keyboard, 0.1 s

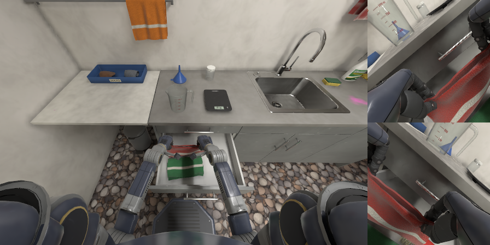R 98 702 363, -9 97 21, -17 -22 96, 2, tips 15 35 125, 21 52 126, 4 53 126, -13 47 121, -28 49 110. L -82 703 364, 9 97 21, -18 22 -96, 1, tips 16 -36 125, 21 -52 126, 5 -51 125, -12 -47 122, -28 -49 110. Base. Head 0 52. Camera 883, 0 79 62, 100 0 0

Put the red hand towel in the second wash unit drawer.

R> a1 f4 x2 L> a1 f3 w1 x1
